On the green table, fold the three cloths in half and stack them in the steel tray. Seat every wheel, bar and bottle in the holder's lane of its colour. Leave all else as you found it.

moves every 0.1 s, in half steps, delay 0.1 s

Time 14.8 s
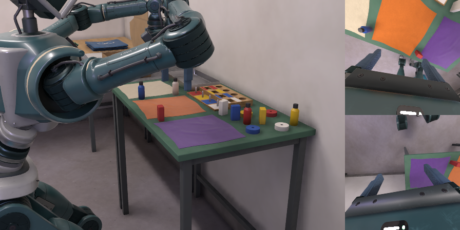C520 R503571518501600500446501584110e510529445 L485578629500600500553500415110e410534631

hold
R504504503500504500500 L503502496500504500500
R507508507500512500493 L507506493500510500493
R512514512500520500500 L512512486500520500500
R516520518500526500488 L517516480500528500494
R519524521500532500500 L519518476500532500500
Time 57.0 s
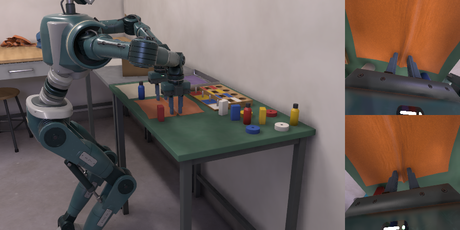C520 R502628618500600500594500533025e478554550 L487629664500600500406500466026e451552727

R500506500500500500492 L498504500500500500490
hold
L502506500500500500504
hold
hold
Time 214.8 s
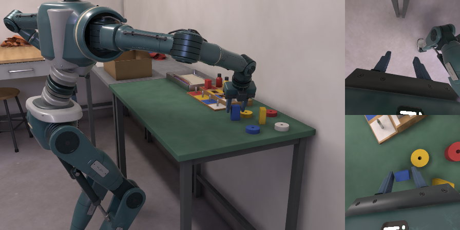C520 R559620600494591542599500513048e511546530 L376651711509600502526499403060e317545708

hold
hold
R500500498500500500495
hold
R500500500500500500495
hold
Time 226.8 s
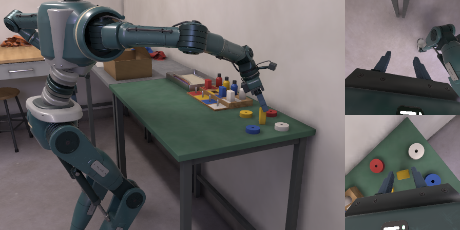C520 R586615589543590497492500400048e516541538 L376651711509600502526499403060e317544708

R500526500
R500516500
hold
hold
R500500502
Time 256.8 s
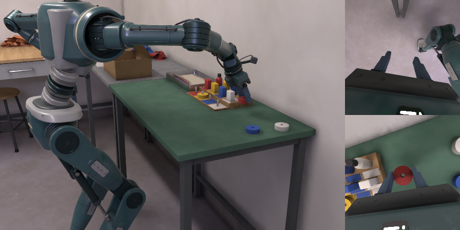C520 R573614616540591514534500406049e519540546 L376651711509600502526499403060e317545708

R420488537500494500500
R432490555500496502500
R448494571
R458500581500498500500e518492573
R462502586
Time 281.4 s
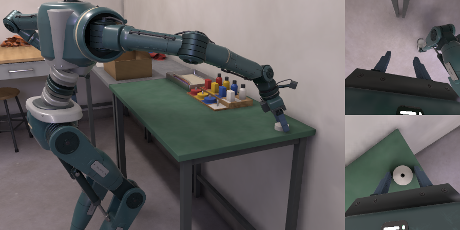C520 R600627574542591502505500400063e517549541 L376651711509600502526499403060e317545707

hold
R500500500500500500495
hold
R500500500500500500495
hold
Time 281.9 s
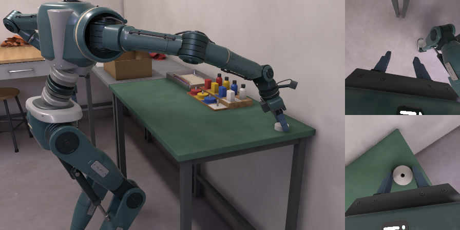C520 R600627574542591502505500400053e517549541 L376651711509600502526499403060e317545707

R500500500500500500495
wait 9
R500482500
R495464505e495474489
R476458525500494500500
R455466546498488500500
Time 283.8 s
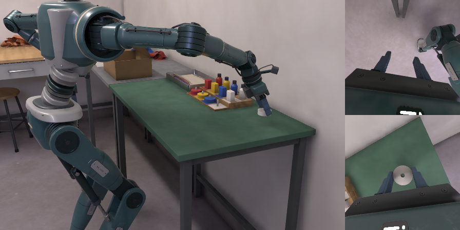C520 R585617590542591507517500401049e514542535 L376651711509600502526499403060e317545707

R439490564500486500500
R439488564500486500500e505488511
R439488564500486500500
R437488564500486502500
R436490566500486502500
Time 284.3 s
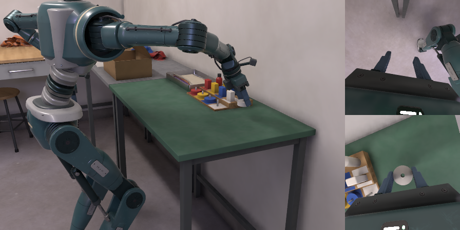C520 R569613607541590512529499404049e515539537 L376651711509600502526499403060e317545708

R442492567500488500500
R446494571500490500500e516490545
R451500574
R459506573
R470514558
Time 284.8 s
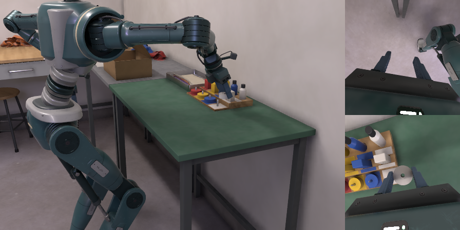C520 R554612625540590516539499408049e519538548 L376651711509600502526499403060e317545707

R482518542
R491514521
hold
R500500500
hold
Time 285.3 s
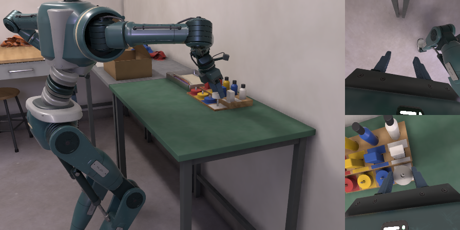C520 R549615635539591516538499408049e521540557 L376651711509600502526499403060e317545707

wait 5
R500504500
R500510500
R500512502
R500510502
R500508500
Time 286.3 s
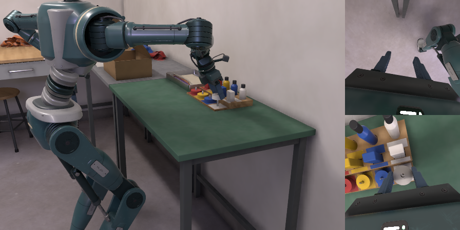C520 R549616635539591516538499408049e521541557 L376651711509600502526499403060e317545707

R500508500
R500510500
R500512500
R500510500
R500508500
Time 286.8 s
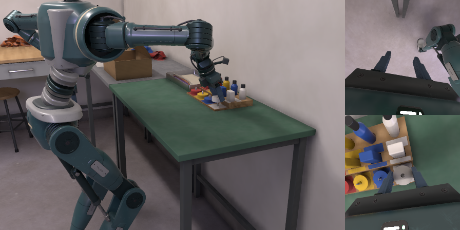C520 R549619635539591516538499408049e521542558 L376651711509600502526499403060e317545707

hold
hold
hold
R500508500
R500516500
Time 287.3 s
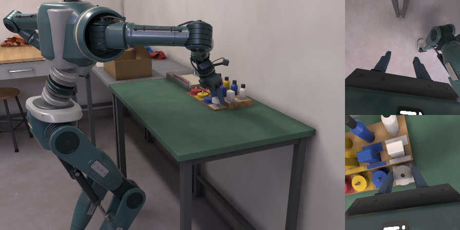C520 R549620635539591516538499408049e521543558 L376651711509600502526499403060e317545707

R500518500
R500516500
R500514500
R500510500e501496506
R500506500e500498500
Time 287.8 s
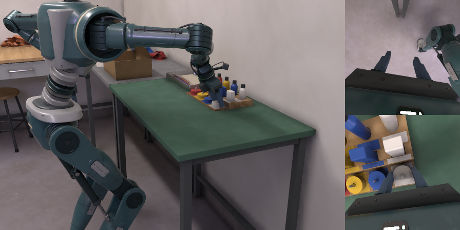C520 R549625635539591516538499408049e522545559 L376651711509600502526499403060e317545707

R500504500
hold
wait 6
R500502498500500500510
R500500498500500500509
R500498500
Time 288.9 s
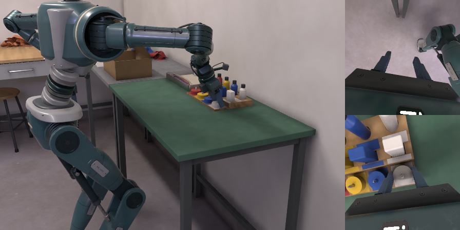C520 R549625635539590516538500408049e522545559 L376651711509600502526499403060e317545707

hold
hold
hold
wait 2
R500484500
R500464500
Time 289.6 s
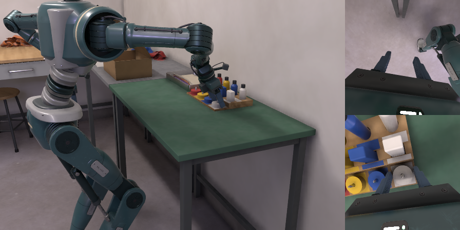C520 R549624635539591516538500408058e522545559 L376651711509600502526499403060e317545707

R500442500
R496430501500500500509e497464490
R489426505503494494500e496464485
R483432506508490487516e493472475
R479438507510486483500
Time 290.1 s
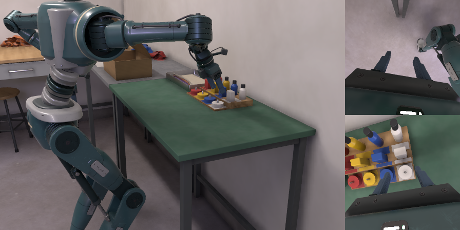C520 R547608636542589519541500409071e521537555 L376651711509600501526499403060e317545707

R473440508511484479516
R470440510513484480500
R468440510513484480516
R468440510513484480500
R468442510513484480510e491488481
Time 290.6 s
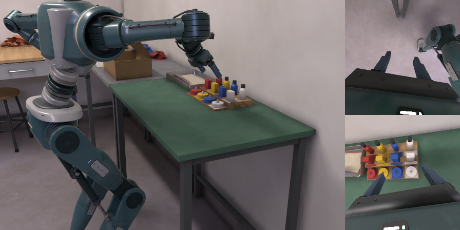C520 R539591638554577536554501416103e519533547 L376651711509600502526499403060e317545708

R477452509510486483500e492488485
R483466506508490487500e493492489
R492482503
hold
hold
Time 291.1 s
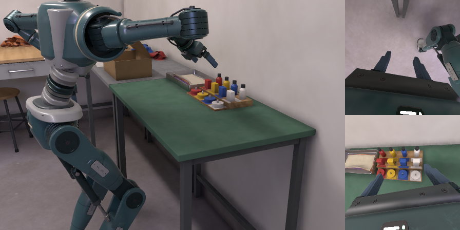C520 R535581640558567546561500421110e517531543 L376651711509600502526499403060e317545707

hold
hold
hold
hold
hold
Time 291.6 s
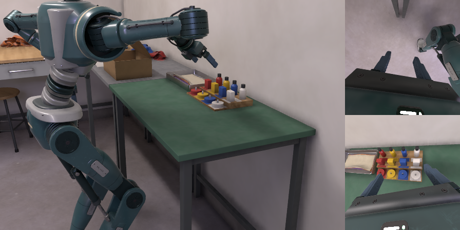C520 R535581640558567546561500421110e517531543 L376651711509600502526499403060e317545707

hold
hold
hold
hold
hold
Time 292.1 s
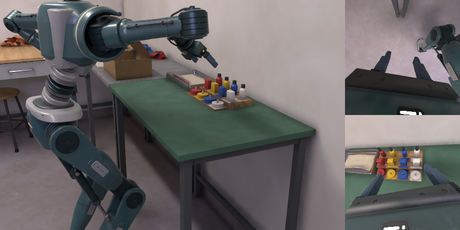C520 R535581640558567546561500421110e517531543 L376651711509600502526499403060e317545707

done
